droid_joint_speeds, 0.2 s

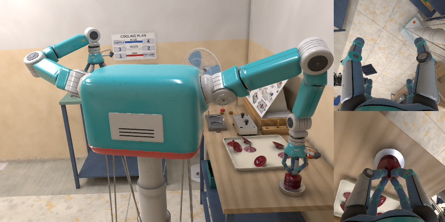R joints 30 121 -100 125 77 -21 -72, 103 -571 95, 0 -1 -100, 0 100 -1, 14, tips 0 -15 122, 14 0 122, 0 13 121, -14 0 122. L joints 66 82 -36 116 -73 109 -37, 368 356 398, 0 0 -100, 0 -100 0, 126, tips 0 73 123, 73 0 123, 0 -73 123, -73 0 123. Torso joints 585. Base. Camera -1036 -323 796, 91 21 -37, 21 -98 -5

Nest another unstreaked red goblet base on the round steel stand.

[0.10, 0.14, 0.24, 0.19, 0.20, -0.30, -0.04, 0.85, 0.000, 0.000, 0.000, 0.005, 0.000, 0.003, 0.000, 0.000, 0.000, 0.000, 0.000, 0.000, 0.00, -0.01, 0.00, -0.01, 0.00, 0.00, 0.00, 0.00, 0.000, 0.000, 0.000, 0.000, 0.000, 0.000, 0.000, 0.000, 0.000, 0.000, 0.000, 0.000, 0.000, 0.000, 0.000, 0.00]
